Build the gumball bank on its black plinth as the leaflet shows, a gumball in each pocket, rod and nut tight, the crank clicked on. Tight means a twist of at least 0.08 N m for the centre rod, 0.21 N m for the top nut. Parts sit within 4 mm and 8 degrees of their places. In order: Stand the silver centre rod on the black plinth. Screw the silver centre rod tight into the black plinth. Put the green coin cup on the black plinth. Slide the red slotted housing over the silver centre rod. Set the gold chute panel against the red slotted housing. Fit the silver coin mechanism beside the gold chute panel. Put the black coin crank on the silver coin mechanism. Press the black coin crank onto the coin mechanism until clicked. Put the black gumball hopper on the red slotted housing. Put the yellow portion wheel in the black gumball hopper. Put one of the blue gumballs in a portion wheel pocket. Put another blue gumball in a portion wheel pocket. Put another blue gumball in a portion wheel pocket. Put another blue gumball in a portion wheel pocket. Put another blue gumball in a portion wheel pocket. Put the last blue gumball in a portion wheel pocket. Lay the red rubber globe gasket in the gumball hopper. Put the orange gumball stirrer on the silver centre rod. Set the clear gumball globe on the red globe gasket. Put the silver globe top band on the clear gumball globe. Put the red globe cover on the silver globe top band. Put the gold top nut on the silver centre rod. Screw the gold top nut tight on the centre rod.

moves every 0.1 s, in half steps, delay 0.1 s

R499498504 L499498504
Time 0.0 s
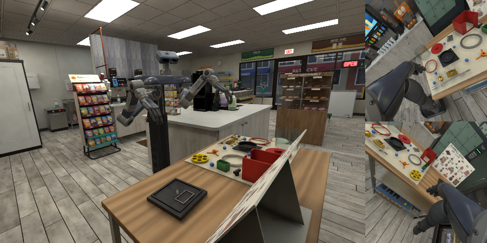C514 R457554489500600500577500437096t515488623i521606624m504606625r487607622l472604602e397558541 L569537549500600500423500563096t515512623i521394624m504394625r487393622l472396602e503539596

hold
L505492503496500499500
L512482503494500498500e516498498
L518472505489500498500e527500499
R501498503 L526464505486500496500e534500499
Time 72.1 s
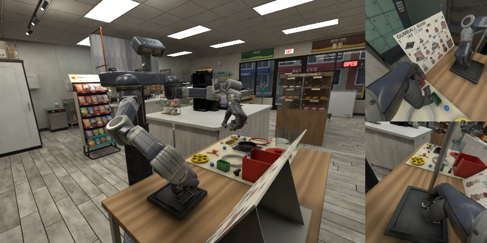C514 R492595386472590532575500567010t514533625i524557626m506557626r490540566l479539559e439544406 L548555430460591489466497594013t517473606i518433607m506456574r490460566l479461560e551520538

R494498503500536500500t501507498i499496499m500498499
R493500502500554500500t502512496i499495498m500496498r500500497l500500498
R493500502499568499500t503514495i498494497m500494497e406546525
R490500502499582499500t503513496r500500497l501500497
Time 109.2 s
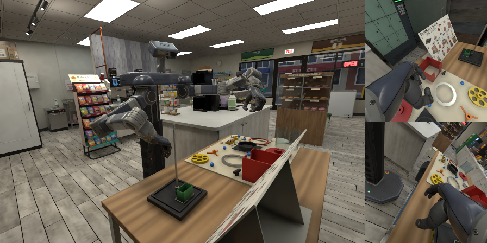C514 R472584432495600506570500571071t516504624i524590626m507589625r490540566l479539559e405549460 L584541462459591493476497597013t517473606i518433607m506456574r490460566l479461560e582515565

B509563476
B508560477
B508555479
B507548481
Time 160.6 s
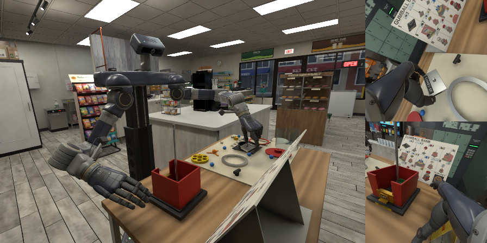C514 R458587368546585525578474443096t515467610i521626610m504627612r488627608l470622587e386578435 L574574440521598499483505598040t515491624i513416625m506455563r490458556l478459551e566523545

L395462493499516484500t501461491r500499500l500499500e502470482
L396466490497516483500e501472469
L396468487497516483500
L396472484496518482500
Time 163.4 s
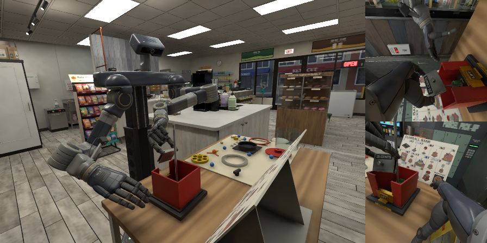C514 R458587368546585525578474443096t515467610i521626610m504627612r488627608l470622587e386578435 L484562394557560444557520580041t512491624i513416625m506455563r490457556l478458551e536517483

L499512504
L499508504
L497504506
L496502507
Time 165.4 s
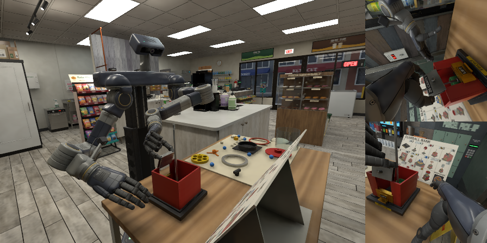C514 R457587368546585525578474443096t515467610i521626610m504627612r488627608l470622587e386578435 L482566395568546443562506578040t513491624i513416625m506455563r490457556l478458551e530517479

L497500508503520497500e517486512
L497502508499514493500
L494504508493506490500
L493506507492502489500
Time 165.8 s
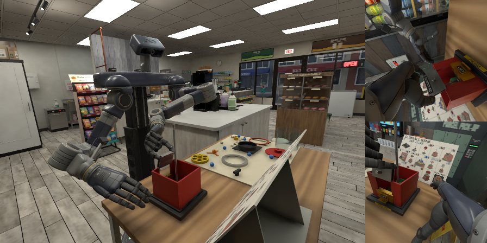C514 R457587368546585525578474443096t515467610i521626610m504627612r488627608l470622587e386579435 L481566396566542437568503573040t514491624i513416625m506455563r490457556l478458551e531516480

L493508507492502486500
L491510506492500486500
L493510504492496489500t501462492
L491508503490494490500
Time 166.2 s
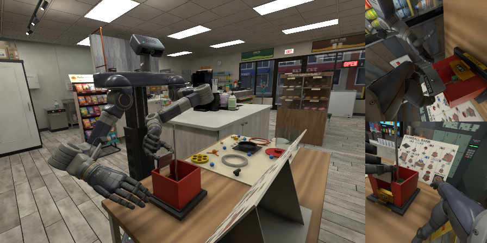C514 R458587368546585525578474443096t515467610i521626610m504627612r488627608l470622587e386579435 L480567396571531437566501575040t514491624i513416625m506455563r490457556l478458551e526518477

L493504501489492488500
L494502503492494491500
hold
hold
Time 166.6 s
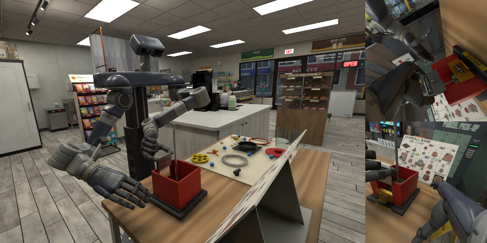C514 R457587368546585525578474443096t515467610i521626610m504627612r488627608l470622587e386579435 L479568396575524439563501578040t512491624i513416625m506455563r490457556l478458551e522521475

hold
L500496503500498500500
L500498503
L499510504
L499522504e492510497
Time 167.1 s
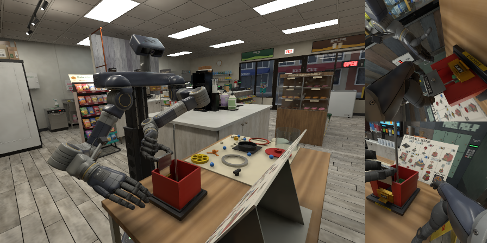C514 R457587368546585525578474443096t515467610i521626610m504627612r488627608l470622587e386579435 L479568396576524439563501578040t512491624i513416625m506455563r490457556l478458551e522521475

L499526504e492508497
L500520503
hold
hold
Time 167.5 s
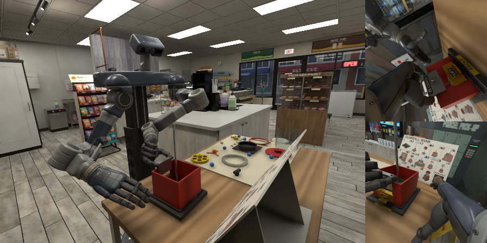C514 R458587368546585525578474443096t515467610i521626610m504627612r488627608l470622587e386578435 L478573396576524439562501578040t512491624i513416625m506455563r490457556l478458551e520523474

L501498504
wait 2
Lt504462492
hold
L503498503
hold
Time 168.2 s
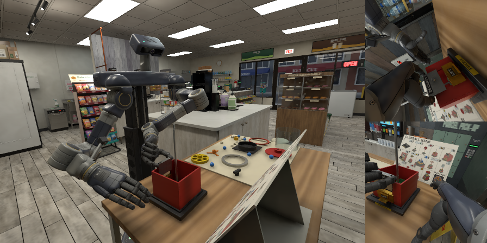C514 R457587368546585525578474443096t515467610i521626610m504627612r488627608l470622587e386578435 L479573396576524439563501578040t513491624i513416625m506455563r490457556l478458551e521523474

hold
Lt501480498i503520498
Lt499500500i500501500
Lt500501500i500499500
Lt500502500i500498500
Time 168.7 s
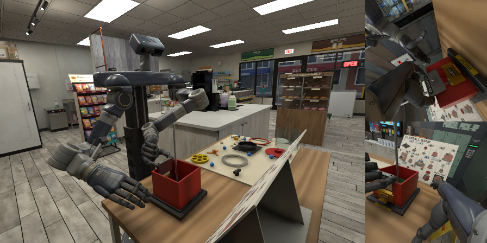C514 R457587368546585525578474443096t515467610i521626610m504627612r488627608l470622587e386578435 L479573396576524439563501578043t513493624i513415625m506455563r490457556l478458551e521523474

Lt500503500i500497500
Lt500507500i500493500m500501503r500501502l500501501
Lt501505500i501495500m500500506r500500504l501502505
Lm500500506r500502506l500501503
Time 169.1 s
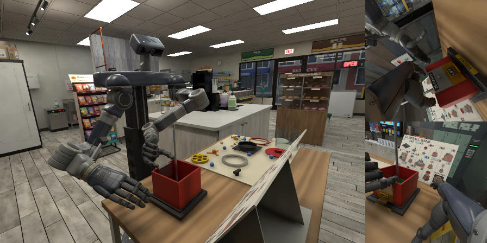C514 R458587368546585525578474443096t515467610i521626610m504627612r488627608l470622587e386578435 L479573396576524439562501578051t513498624i513409625m506456565r490458557l478458552e521523474

L491498508t501500500m500500506r500501503l501502505
L480494519t501499500i501500500m500501505r500503504l500500503
L473490526m500501504r500502503
L468488528r500501503l500500502
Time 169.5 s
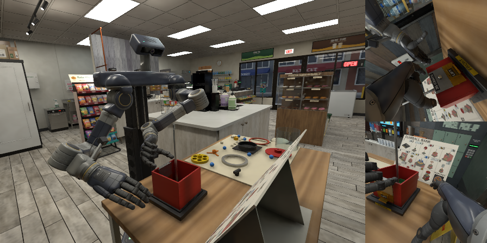C514 R458587368546585525578474443096t515467610i521626610m504627612r488627608l470622587e386578435 L476572399576524439562501578052t514499624i515408625m506456572r490460563l478460557e519524474

L476492521
L490496513r500499501
Lr500499501l501500501
hold
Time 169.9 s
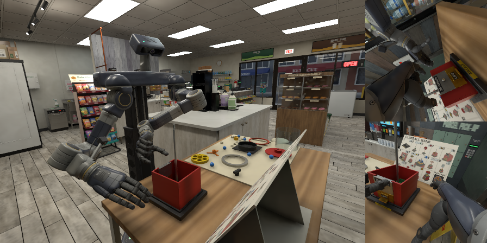C514 R457587368546585525578474443096t515467610i521626610m504627612r488627608l470622587e386578435 L472571402576524439562501578051t515498624i515408625m506457574r490460565l478460559e518524473

Ll500501501
Lm500500501
Lt500503500i502496501m499499512
Lt500508500i505491500m498490532
Lt500512499i506490499m499462546
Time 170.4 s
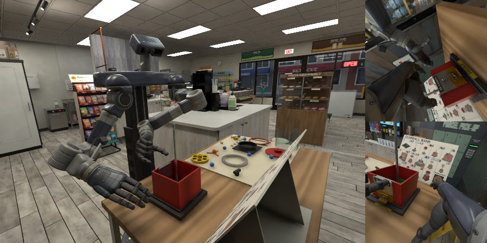C514 R457587368546585525578474443096t515467610i521626610m504627612r488627608l470622587e386578435 L472571402576524439562501578054t515500624i516405626m506457582r490460566l478461560e518524473

Lt500510499i506493499m501441536
Li504495500m502456517
Li502497500m502475502
Lm500489499
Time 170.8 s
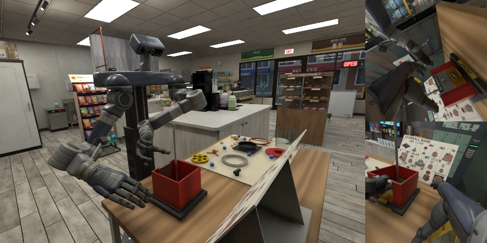C514 R458587368546585525578474443096t515467610i521626610m504627612r488627608l470622587e386578435 L472571402576524439562501578096t515512623i523395624m506402626r490460566l478461560e518524473

hold
Lm500497500
L506494509503498503500t500489501i500510501m500509500
L517482520507490510500t500484501i500514501m500512500e513488504
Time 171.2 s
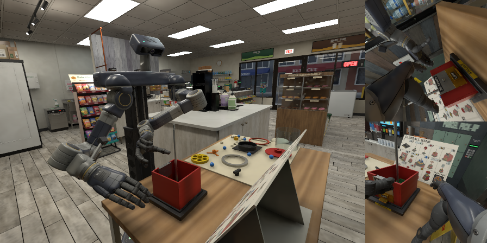C514 R458587368546585525578474443096t515467610i521626610m504627612r488627608l470622587e386578435 L472571402576524439562501578096t515511623i523395625m506394625r490460566l478461560e518524473

L532470536512480519500t500486501i500513500m500512500e527484510
L547464549518470527500t500489500i500511500m500512500e541482516
L560464553518466533500t500487500i500512500m500512500e551486523
L567474549518464536500t500487500i500512500m500512500
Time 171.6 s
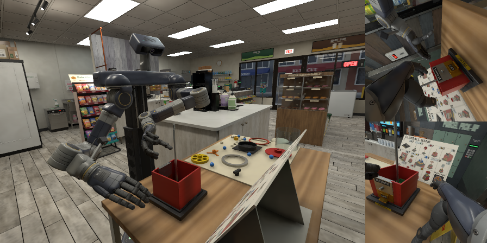C514 R457588368546585525578474443096t515467610i521626610m504627612r488627608l470622587e386579435 L481566411579543456548502588066t515493625i523413625m506411625r490460566l478461560e527520477

L573488544516462537500t500489500i500511500m500512500
L579506538513462540500t500491500i500512500m500512500
L584520530511462540500t500492500i500505500m500510500e563528551
L589532523508462537500t500497500i500505500m500505500e558530555
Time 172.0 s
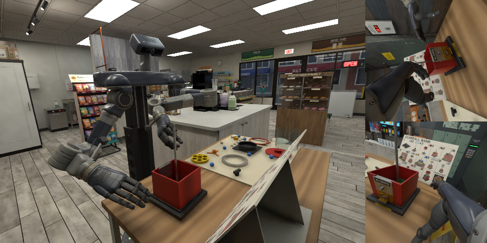C514 R458587368546585525578474443096t515467610i521626610m504627612r488627608l470622587e386578435 L497566420571569484521501598037t515479625i523429626m506427625r490460566l478461560e540525487

L592538517505464537500m500501500e557534562
L593536513501464538500t501491498i500507499m500505499r500500499l501499498
L596530510497462537500t501496499i500502499m500502499r499500500l501500500
L599526507495462535500t500501500i500499500m500501500r500500501
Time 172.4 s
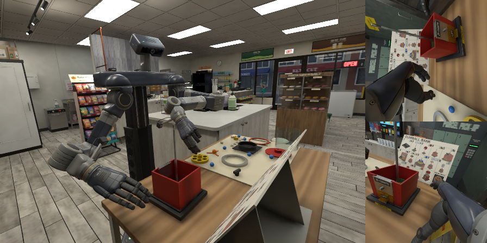C514 R458587368546585525578474443096t515467610i521626610m504627612r488627608l470622587e386578435 L517574424549587503492501600025t515472624i523434625m506432625r490460565l479461559e552533501

L602522505495464535500t500504501r500500501l500500501
L603518500492464535500e524528563
L602516499488464534500e519524557
L600514500485464531500
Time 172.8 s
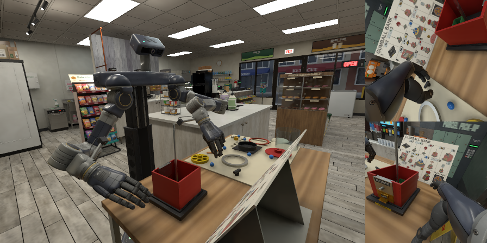C514 R458587368546585525578474443096t515467610i521626610m504627612r488627608l470622587e386578435 L539580424522597508464500593029t515475624i523432625m506432625r490460566l479461560e557540515

L590514501485468528500
L574510501487474521500
L549506502491482514500
L521502502
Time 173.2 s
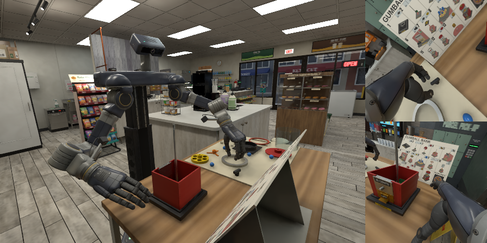C514 R458587368546585525578474443096t515467610i521626610m504627612r488627608l470622587e386578435 L556583424501600501445499583029t515475624i523432625m506432625r490460566l479461560e558545522

hold
hold
L499498504
hold
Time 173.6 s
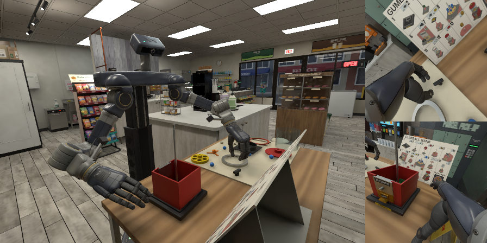C514 R457587368546585525578474443096t515467610i521626610m504627612r488627608l470622587e386578435 L557583424500600501443499582029t515475624i523432625m506432625r490460566l479461560e558545522

L499506499
L496524487
L495538480499500499500e490510484
L493546482e489514486
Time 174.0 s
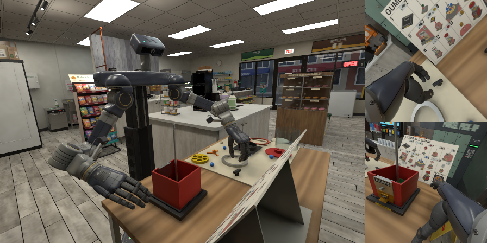C514 R458587368546585525578474443096t515467610i521626610m504627612r488627608l470622587e386578435 L557587422500600501443500582029t515475624i523432625m506432625r490460566l479461560e556547520

L495548486e487518490
L497544494e490518496
L500532500
L500514503
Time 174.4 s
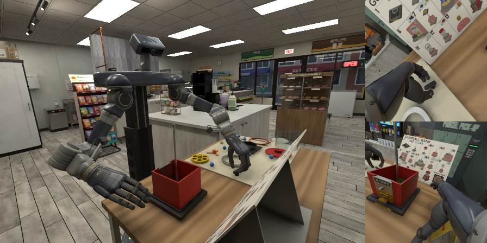C514 R458587368546585525578474443096t515467610i521626610m504627612r488627608l470622587e386578435 L556597419500600500443500582029t515475624i523432625m506432625r490460566l479461560e554550519

hold
hold
Lt500494500i500505500m500505500
L500500503
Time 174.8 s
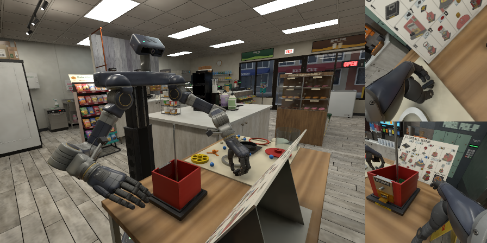C514 R458587368546585525578474443096t515467610i521626610m504627612r488627608l470622587e386578435 L556598419501600500443500582027t515474625i523433625m506433625r490460566l479461560e554551519

Lt500494500i500505500m500505500
Lt500495500i500505500m500505500
Lt500496500i500505500m500505500
Lt500495500i500505500m500505500
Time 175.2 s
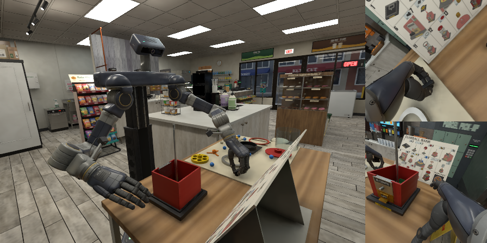C514 R458587368546585525578474443096t515467610i521626610m504627612r488627608l470622587e386578435 L556598419501600500443500582013t515467625i523440625m506440625r490460566l479461560e554551519

Lt500495500i500505500m500505500
Lt500498499i500501499m500501499
Lt500493497i500503498m500502498r500500499l500500499
Lt501488496i499504498m500504498r500500497l501500497
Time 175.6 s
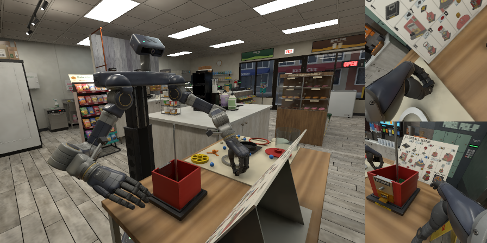C514 R458587368546585525578474443096t515467610i521626610m504627612r488627608l470622587e386578435 L556598419501600500443500582010t515466625i524442625m506441625r490460566l479461560e554551519

Lt501486496i499505499m500505498
Lt501488496i499506498r500500497l501500497
Li499507498m499506497r500500497l501500497
Lr500500497
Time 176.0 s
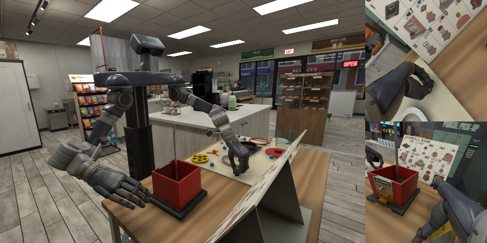C514 R458587368546585525578474443096t515467610i521626610m504627612r488627608l470622587e386578435 L556598419501600500443500582008t515464624i524442625m506441625r490460562l479461556e554551519

Lt501488496r500500497l500500498
L500488503
L500466503r500499497l500500498
L496448504501504501500
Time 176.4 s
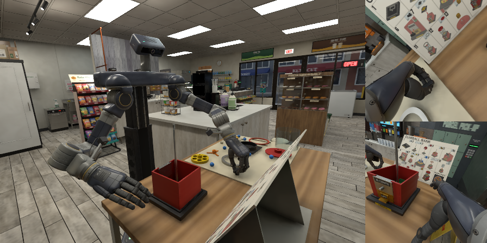C514 R458587368546585525578474443096t515467610i521626610m504627612r488627608l470622587e386578435 L556595419501600500443500582008t515465624i524442625m506442625r490460559l479461553e555550519

L484442507503510503500
L467448509508520506500r499499498l500499499
L445460512517534509500e506466483
L425468514522546512500e502464473
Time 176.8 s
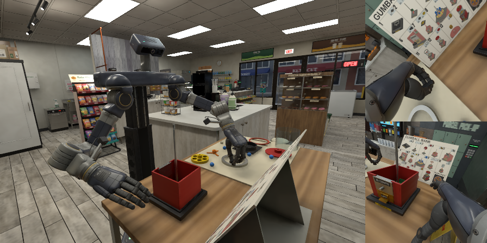C514 R458587368546585525578474443096t515467610i521626610m504627612r488627608l470622587e386578435 L549584420497600507457492590008t515465624i524442625m506442625r490459557l479460552e557544517

L418470516527550510500r500498499l500499499e495468463
L413472517527552508500e489470455
L412472516527554505500
L415472516528552503500
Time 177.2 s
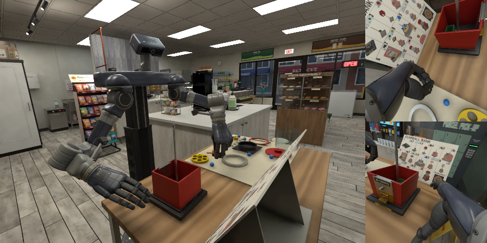C514 R458587368546585525578474443096t515467610i521626610m504627612r488627608l470622587e386578435 L530578424499596529496471596008t515465624i524442625m506442625r490457556l478459551e555537508

L416474514530552499500
L418480513528552495500
L419484509527552493500
L424488507527552491500e442466431
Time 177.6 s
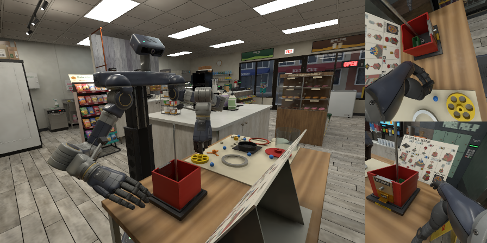C514 R458587368546585525578474443096t515467610i521626610m504627612r488627608l470622587e386578435 L513573427517587546531451581008t515465624i524442625m506442625r490457556l478459551e545530493

L426490504526552489500
L431494503523550486500
L432498502523550483500
L434500500520552481500
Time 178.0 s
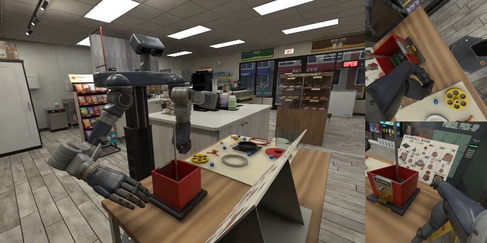C514 R458587368546585525578474443096t515467610i521626610m504627612r488627608l470622587e386578435 L498571427545574550552433553008t515465624i524442625m506442625r490457556l478459551e530524479

L436502500517552478500
L441506499516552476500
L443508496513552476500e409488469
L446510493509552475500e414488477
